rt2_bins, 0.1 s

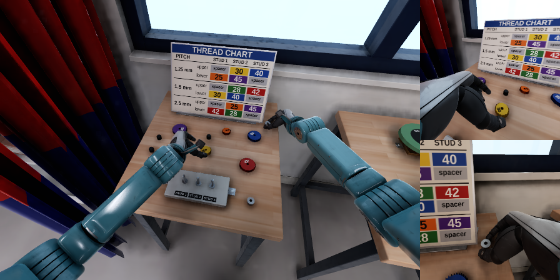R 702 -281 764, 41 51 -76, 78 -62 0, 14, tips 16 26 124, 16 65 125, 6 44 74. L 568 6 808, 30 -59 -75, -89 -45 0, 41, tips 15 -8 124, 15 -85 125, 6 -44 74. Base. Head -4 50. Camera 155 -5 1331, 64 -4 -77, -7 -100 0

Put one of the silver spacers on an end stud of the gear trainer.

0 128 128 128 128 128 128 235 128 128 128 128 127 128 128 128 128 128 128 128 128 128 128 145 128 128 128 128 128 128 128 128 128 128 128 128 128 128
